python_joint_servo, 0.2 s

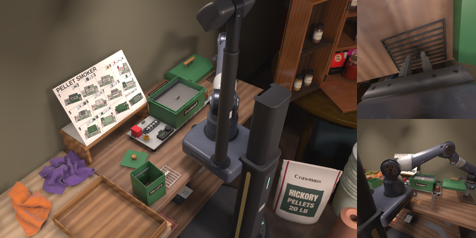R joints 52 79 35 0 66 -149, 456 -514 49, 0 0 -100, 99 12 0, 26. Torso joints 580. Base. Camera -630 959 1278, 53 -52 -66, -71 -70 -1
arm.servo_j([0.915, 1.376, 0.606, 0.004, 1.158, -2.603])
arm.gripper.move(0.026)
torso.move(0.580)
base.move(0.000, 0.000, 0.000)

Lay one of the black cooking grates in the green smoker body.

arm.servo_j([0.914, 1.385, 0.608, -0.001, 1.147, -2.604])
